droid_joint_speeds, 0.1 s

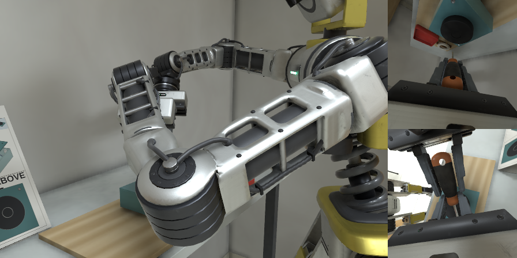R joints 102 46 -102 113 -66 53 -32, 403 -53 187, 0 57 -82, 100 0 0, 27. L joints 59 33 -55 111 91 -66 -24, 403 -29 204, -1 -78 -62, 100 0 -1, 37. Torso joints 413. Base. Camera 220 721 368, 13 -97 -19, -99 -13 0

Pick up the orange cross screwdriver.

[0.00, 0.00, 0.00, 0.00, 0.00, 0.00, 0.00, 0.90, 0.00, 0.00, 0.00, -0.01, 0.01, 0.00, -0.01, 0.79, 0.000, 0.000, 0.000, 0.00]
